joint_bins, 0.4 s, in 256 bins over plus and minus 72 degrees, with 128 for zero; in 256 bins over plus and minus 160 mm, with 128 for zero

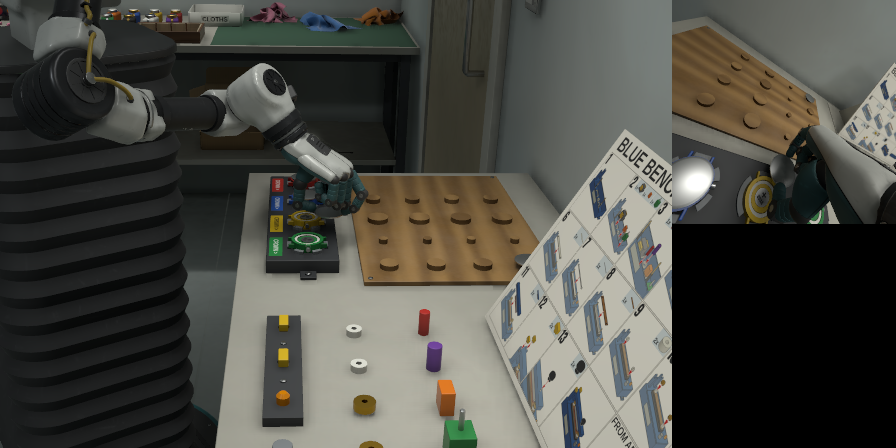R joints -40 40 125 -7 -67 78, 257 -411 36, 1 -1 -100, 72 -70 1, 24, tips 17 20 106, 16 74 108, 6 43 69, -10 41 61, -22 40 55. Torso joints 457. Base. Camera -411 -1452 551, 50 77 -39, 84 -54 2

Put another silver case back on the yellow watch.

127 110 132 118 125 117 56 128 128 128 128 128 128 128 128 128 128 128 128 128 128 128 128 128 128 128
